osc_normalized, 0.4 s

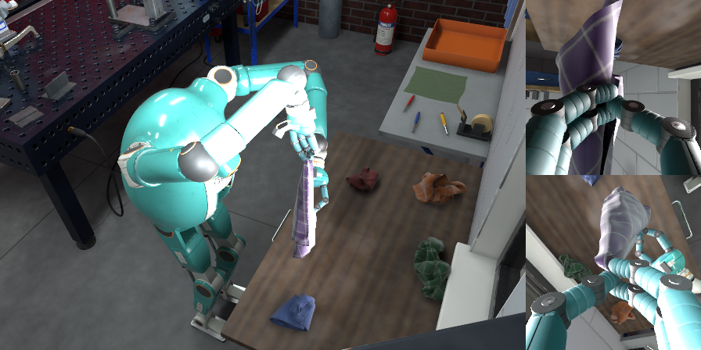R 456 -46 1243, 22 0 -98, -85 50 -19, 0, tips 0 -3 142, 12 4 145, -12 3 144. L 458 8 956, 28 -84 -47, 95 31 0, 0, tips 0 3 142, 12 -4 143, -12 -3 144. Base. Camera 769 -917 2078, -33 63 -70, 90 43 -4

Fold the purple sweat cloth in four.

[0.006, -0.036, -0.057, 0.056, 0.027, -0.269, 1.00, 0.000, 0.000, 0.000, 0.000, 0.000, 0.000, 0.000, 0.000, 0.000, -0.005, 0.176, 0.086, 0.144, 0.039, -0.062, 1.00, 0.000, -0.007, -0.003, 0.000, 0.000, 0.000, 0.000, 0.006, -0.003, 0.000, 0.000, 0.000]
